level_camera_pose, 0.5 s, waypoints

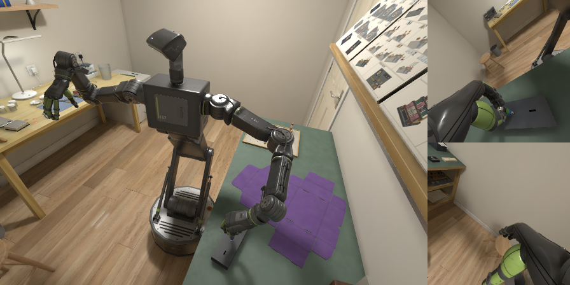R -635 493 835, 0 100 0, -25 0 -97, 96, tips 15 -12 123, 21 106 124, 4 106 125, -13 107 122, -28 104 102. L 124 743 433, 2 100 0, 98 -2 -19, 13, tips 15 -33 124, 24 -60 125, 6 -62 125, -10 -43 56, -22 -42 51. Base. Camera 835, 4 60 80, 100 -6 0
R341623459500600500475500403096t500500500i500500500m500500500r500500500l500500500 L531686358502600500598498481013t500500500i500500500m500500500r500500500l500500500 B500500500

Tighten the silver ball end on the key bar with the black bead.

L531685358500600500575500566017t500502500i500498500r500502506l501502505
